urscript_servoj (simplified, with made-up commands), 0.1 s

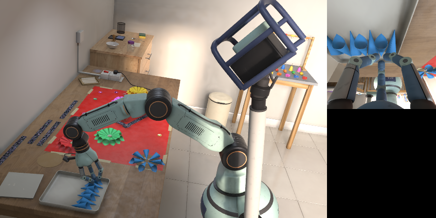R joints -7 45 64 1 79 127, 521 74 799, -34 0 -94, -47 -87 17, 10, tips 0 -14 146, 11 7 147, -11 6 147. Torso joints 158. Base. Camera 218 1137 1722, 4 -89 -45, -99 -11 13
servoj([-0.1182, 0.7890, 1.1244, 0.0166, 1.3828, 2.2089])
rq_move(237)
set_thumb([0.000, -0.014, 0.146])
set_index([0.011, 0.007, 0.147])
set_middle([-0.011, 0.006, 0.147])
set_torso([0.158])
set_base([0.000, 0.000, 0.0000])

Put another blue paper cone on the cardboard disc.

servoj([-0.1156, 0.7845, 1.1476, 0.0194, 1.3562, 2.2041])
set_index([0.012, 0.006, 0.146])
